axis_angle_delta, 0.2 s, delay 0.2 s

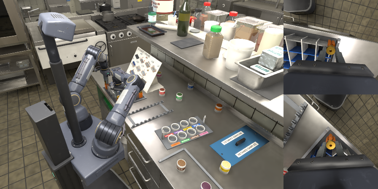R 443 210 86, 0 0 -100, -54 84 0, 29. L 509 471 88, 0 0 -100, 14 99 0, 29. Base. Camera -292 -810 1009, 56 58 -59, 71 -70 0

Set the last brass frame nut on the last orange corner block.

right position: 0.0 0.0 -0.9; rotation: 0.45 -0.89 -0.06 0.1; gripper: 2.1
left position: 0.0 0.0 -0.9; gripper: 1.9
base: 0.0 0.0 0.0
